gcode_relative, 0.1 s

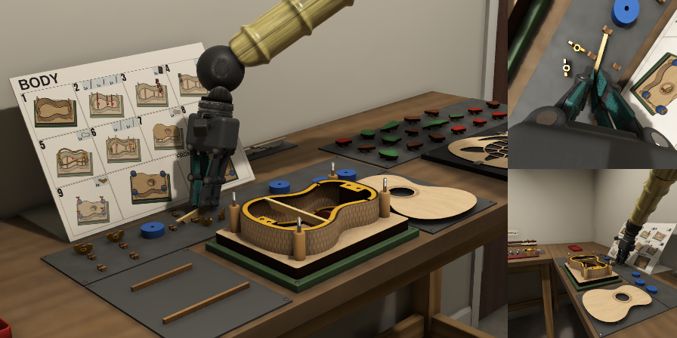R 808 -108 913, -2 31 -95, 100 5 0, 8. Base. Camera -67 938 1437, 56 -76 -33, -81 -58 -4

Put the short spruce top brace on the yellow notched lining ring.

G91 G1 X0.0 Y0.0 Z0.0 A0.0 B0.0 C0.0 S0.0
